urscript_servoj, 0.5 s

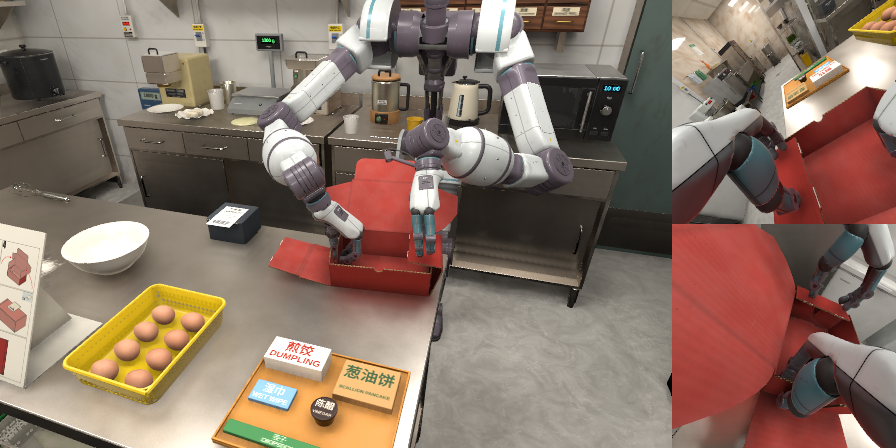R joints 71 32 -59 79 83 -79 -51, 712 -117 823, -13 -17 -98, 2 98 -17, 0, tips 18 46 153, 30 62 153, 6 66 152. L joints 56 25 -44 108 7 -97 53, 733 100 915, 5 10 -99, -98 -21 -7, 66, tips 22 -12 154, 30 -102 155, 6 -95 154. Torso joints 505. Base. Camera 1638 207 1464, -82 -30 -49, -33 94 -2
servoj([1.2459, 0.5582, -1.0283, 1.3730, 1.4438, -1.3864, -0.8818]) # right
rq_move(255) # right
set_thumb([0.018, 0.046, 0.153]) # right
set_index([0.030, 0.062, 0.153]) # right
set_middle([0.006, 0.066, 0.152]) # right
servoj([0.9843, 0.4309, -0.7734, 1.8792, 0.1226, -1.6870, 0.9206]) # left
rq_move(114) # left
set_thumb([0.022, -0.012, 0.154]) # left
set_index([0.030, -0.102, 0.155]) # left
set_middle([0.006, -0.095, 0.154]) # left
set_torso([0.505])
set_base([0.000, 0.000, 0.0000])

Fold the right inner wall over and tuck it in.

servoj([1.2381, 0.5540, -1.0325, 1.3598, 1.4434, -1.3822, -0.8879]) # right
rq_move(254) # right
set_thumb([0.023, 0.067, 0.146]) # right
set_index([0.030, 0.055, 0.150]) # right
set_middle([0.006, 0.062, 0.151]) # right
servoj([0.9611, 0.5513, -0.7343, 1.9336, 0.3803, -1.4421, 0.6486]) # left
rq_move(166) # left
set_thumb([0.021, -0.024, 0.154]) # left
set_index([0.030, -0.088, 0.155]) # left
set_middle([0.006, -0.087, 0.155]) # left
set_base([0.000, 0.000, 0.0001])
